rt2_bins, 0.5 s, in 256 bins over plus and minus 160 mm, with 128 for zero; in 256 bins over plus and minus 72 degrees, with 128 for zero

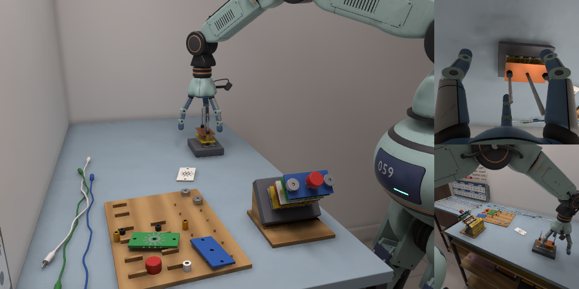R 423 -508 82, 0 0 -100, 43 90 0, 128, tips 0 -73 150, 62 35 151, -61 36 150. Base. Camera 708 654 405, -26 -91 -32, -96 28 0

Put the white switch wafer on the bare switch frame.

0 128 128 128 128 128 128 0 128 125 127 131 130 127 127 129 127 128 128 128
